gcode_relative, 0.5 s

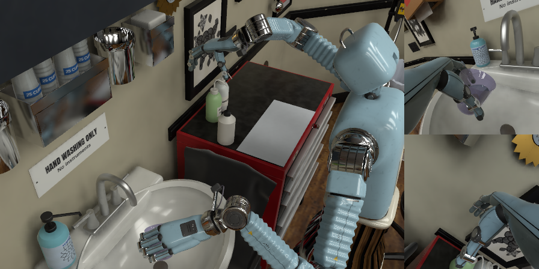R 598 -13 311, 0 0 -100, 100 0 0, 108, tips 16 23 126, 25 155 127, 7 155 127, -11 156 122, -28 156 103. L 451 518 76, 34 -17 -93, -66 -75 -10, 71, tips 16 -44 128, 25 -132 127, 6 -131 127, -11 -127 122, -28 -128 107. Camera 40 1053 988, 37 -69 -62, -87 -49 1

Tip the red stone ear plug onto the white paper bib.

T1 G91 G1 X0.0 Y-0.2 Z0.0
T2 G91 G1 X-1.4 Y2.6 Z-0.9 A0.0 B0.1 C-0.4 S56.0
